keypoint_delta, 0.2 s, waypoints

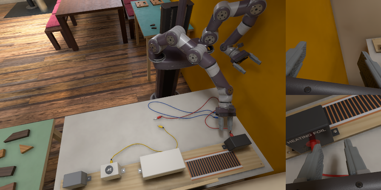R 453 803 348, 0 64 -77, -100 0 0, 39. L 664 638 686, 41 7 -91, -84 40 -35, 94. Base. Camera 897, -4 79 61, 100 5 0

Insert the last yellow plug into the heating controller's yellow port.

R448501497402499492406497560 L499499500503502500502502502 B500500500
